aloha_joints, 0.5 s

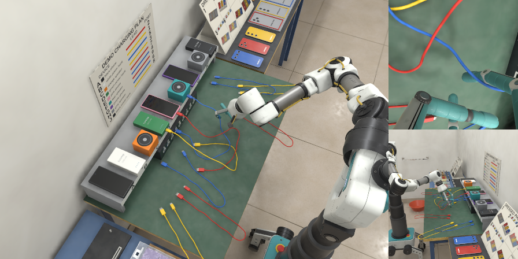R joints 34 60 -62 124 29 -85 91, 530 -331 55, 40 -22 -89, 77 -44 46, 52, tips 0 53 154, 19 11 199, -19 11 200. Torso joints 434. Base. Camera 223 572 1385, 25 -49 -83, -90 -44 -1
[0.598, 1.046, -1.086, 2.168, 0.499, -1.491, 1.581, 0.30, 0.000, 0.053, 0.154, 0.019, 0.011, 0.199, -0.019, 0.011, 0.200, 0.434, 0.000, 0.000, 0.000]

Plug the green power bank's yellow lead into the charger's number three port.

[0.686, 1.083, -1.073, 2.236, 0.625, -1.492, 1.445, 0.30, 0.000, 0.053, 0.154, 0.019, 0.011, 0.199, -0.019, 0.011, 0.200, 0.433, 0.000, 0.000, 0.000]
